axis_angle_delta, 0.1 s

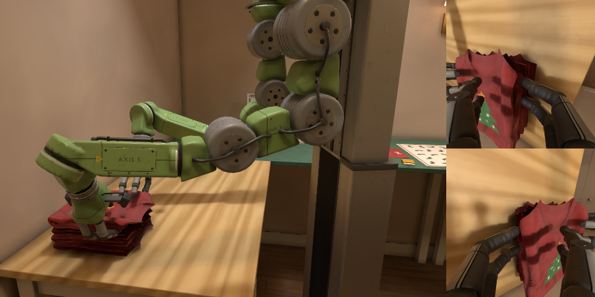R 487 -78 76, 8 49 -87, 14 86 50, 66, tips 19 -8 147, 18 74 147, -18 74 147, -18 -8 147. L 521 121 76, -8 -49 -87, 13 86 -50, 65, tips 19 8 147, 18 -73 147, -18 -74 147, -18 8 147. Base. Camera 293 826 467, -7 -96 -27, -100 7 -1

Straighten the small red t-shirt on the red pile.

right position: 0.1 0.4 -0.1; gripper: 6.6; thumb: 0.0 0.0 0.0; index: 0.0 -0.1 0.0; middle: 0.0 0.0 0.0; ring: 0.0 0.0 0.0
left position: -0.1 -0.4 -0.1; rotation: -0.57 -0.31 -0.76 0.1; gripper: 6.5; thumb: 0.0 0.0 0.0; index: 0.0 0.0 0.0; middle: 0.0 0.0 0.0; ring: 0.0 0.0 0.0
base: 0.0 0.0 0.0
